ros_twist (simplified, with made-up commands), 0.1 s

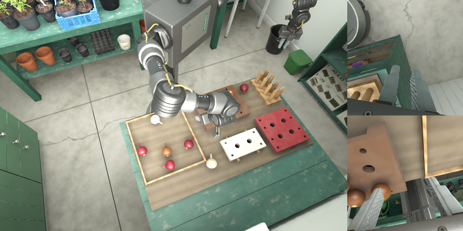R 424 -261 149, -50 22 -84, -44 -90 3, 68. L 484 420 168, 0 0 -100, 83 56 0, 19. Base. Camera 645 -736 1068, -32 35 -88, 74 67 0

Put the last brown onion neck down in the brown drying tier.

right_twist: {linear: {x: -0.023, y: -0.209, z: -0.001}, angular: {x: -0.10, y: -0.20, z: -0.15}}
right_gripper: {position: 0.068}
left_twist: {linear: {x: 0.000, y: 0.000, z: 0.000}, angular: {x: 0.00, y: 0.00, z: 0.00}}
left_gripper: {position: 0.019}
cmd_vel: {linear: {x: 0.000, y: 0.000}, angular: {z: 0.00}}
